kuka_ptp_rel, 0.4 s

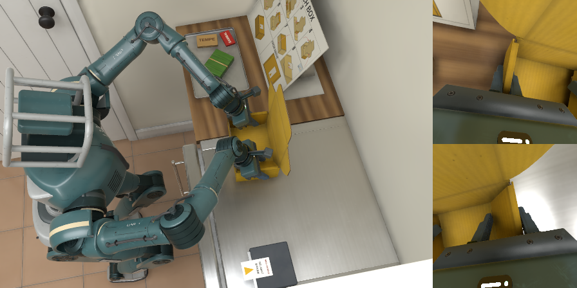R joints 121 13 -127 91 -91 55 -99, 579 -61 32, 52 -3 -85, -6 -100 -1, 53. L joints 116 26 -122 93 83 -54 67, 591 118 22, 52 -3 -85, -6 -100 0, 9. Torso joints 251. Base. Camera 373 -557 1262, 5 44 -89, 98 -18 -3

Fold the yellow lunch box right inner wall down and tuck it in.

R: PTP_REL {A1 0.20, A2 1.10, A3 -0.56, A4 0.73, A5 -0.82, A6 -0.31, A7 0.01}
R: GRIP(7.3)
L: PTP_REL {A1 -0.05, A2 -0.08, A3 0.02, A4 -0.09, A5 0.00, A6 -0.01, A7 -0.01}
L: GRIP(7.9)
